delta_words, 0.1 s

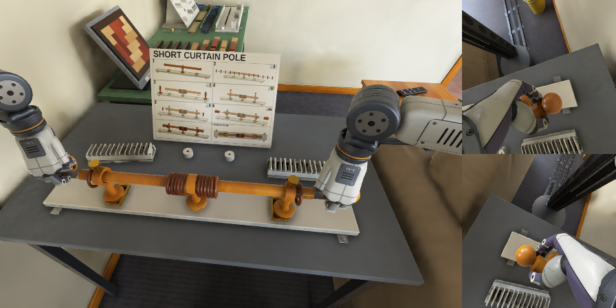R 241 434 303, 16 85 51, -27 53 -80, 32, tips 15 23 124, 24 68 125, 7 71 125, -10 43 56, -22 42 51. L -426 433 372, -12 85 51, -23 -53 82, 31, tips 15 -22 124, 23 -66 125, 6 -71 125, -10 -43 56, -22 -42 51. Base. Camera 558, 0 72 69, 100 0 0

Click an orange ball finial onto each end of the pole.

R left 8 down 11 near 6 tipaway 2 ccw 8 close 15t501522494i499492498m500488496r500500500l501499500 L right 7 down 11 near 8 tipaway 2 cw 14 close 15t501477494i499509498m499513496r500500500l500500500 B500500500
